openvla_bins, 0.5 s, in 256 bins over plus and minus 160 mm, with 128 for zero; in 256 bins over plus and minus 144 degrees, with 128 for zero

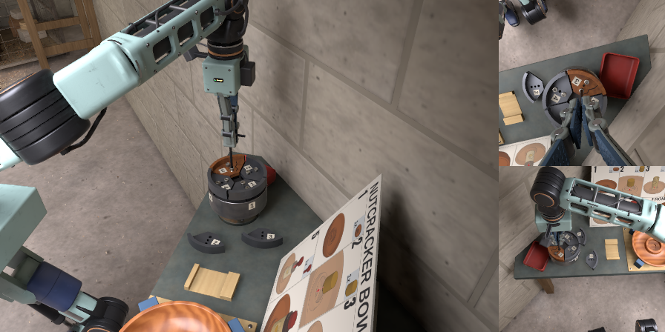R -38 -61 849, 2 78 63, 26 -61 75, 4. Base. Camera 674, -1 -78 -62

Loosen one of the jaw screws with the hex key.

128 123 124 127 104 109 0 128 128 128
